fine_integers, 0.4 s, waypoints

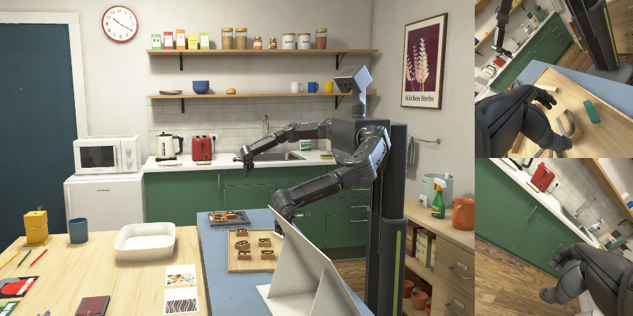R 454 -681 94, -4 -13 -99, -25 -96 14, 38, tips 13 14 104, 20 64 105, 5 64 105, -9 34 55, -18 33 50. L 492 369 63, 0 0 -100, 27 96 0, 60, tips 12 -3 105, 20 -76 105, 5 -76 105, -8 -34 56, -18 -33 50. Base. Camera 877 1715 610, -15 -98 -16, -99 15 -1
45447,-68149,9360,29772,-3892,-316,3801,1259,1374,10449,2009,6436,10541,533,6435,10534,-852,3398,5547,-1826,3307,4994,49226,36930,6306,4216,31087,-7,5979,1246,-323,10465,1962,-7572,10542,489,-7553,10547,-841,-3368,5567,-1767,-3257,4982,0,0,0

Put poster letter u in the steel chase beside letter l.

45432,-68209,9316,29772,-3891,-314,3819,1278,1310,10450,2007,6443,10539,530,6440,10531,-863,3420,5404,-1808,3308,4997,49427,36834,3542,4218,31093,5,5978,1248,-327,10462,1963,-7585,10542,490,-7566,10549,-850,-3361,5484,-1740,-3259,4981,-9,-61,-4
